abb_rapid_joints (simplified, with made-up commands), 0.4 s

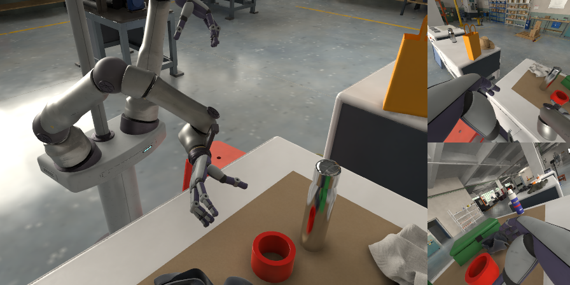R joints -26 53 85 73 -73 17, 681 -131 135, 92 0 -38, 4 -100 9, 106, tips 17 -24 129, 30 125 131, 6 127 131, -19 127 127. L joints -57 -13 110 -45 81 120, 340 165 411, 30 -48 -82, -63 -75 20, 106, tips 17 12 136, 28 -115 137, 6 -116 138, -18 -116 134. Camera 1034 -663 738, -50 66 -56, 80 60 0
T_ROB_R: MoveAbsJ [-25.9,53.4,85.1,72.9,-73.2,16.9], v10, fine, tool0;
T_ROB_R: g_MoveTo 105.6;
T_ROB_R: Set_thumb [16.9,-24.1,129.3];
T_ROB_R: Set_index [29.5,124.8,131.1];
T_ROB_R: Set_middle [5.5,126.7,131.2];
T_ROB_R: Set_ring [-18.8,127.0,127.2];
T_ROB_L: MoveAbsJ [-56.6,-13.2,110.4,-45.2,81.1,120.0], v10, fine, tool0;
T_ROB_L: g_MoveTo 105.6;
T_ROB_L: Set_thumb [16.5,12.1,135.8];
T_ROB_L: Set_index [28.4,-114.9,137.3];
T_ROB_L: Set_middle [5.5,-115.6,137.8];
T_ROB_L: Set_ring [-17.6,-116.1,133.8];

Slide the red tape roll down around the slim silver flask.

T_ROB_R: MoveAbsJ [-23.1,64.3,67.6,74.4,-74.1,12.4], v200, fine, tool0;
T_ROB_R: Set_thumb [16.9,-20.6,130.5];
T_ROB_R: Set_index [29.6,121.9,133.4];
T_ROB_R: Set_middle [5.5,124.5,133.1];
T_ROB_R: Set_ring [-18.9,122.9,129.5];
